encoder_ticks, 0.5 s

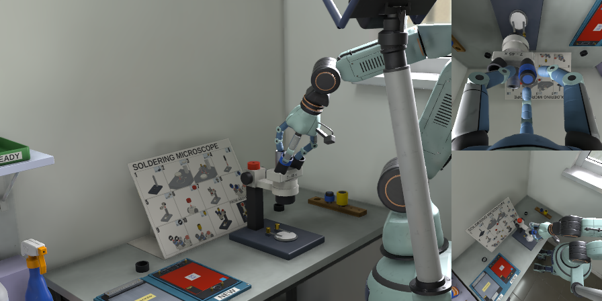R joints -2 -39 138 -18 45 -25, 267 -44 288, 45 -19 -87, 74 62 25, 44, tips 0 -30 147, 26 15 146, -26 15 147. Torso joints 195. Base. Camera -147 1405 673, 37 -90 -24, -93 -37 -4
2027,1602,3620,1847,2557,1761,44,0,-30,147,26,15,146,-26,15,147,195,0,0,2048

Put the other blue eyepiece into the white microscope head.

2226,1863,3306,2069,2822,1466,44,0,-31,147,26,15,146,-27,16,147,195,0,0,2048
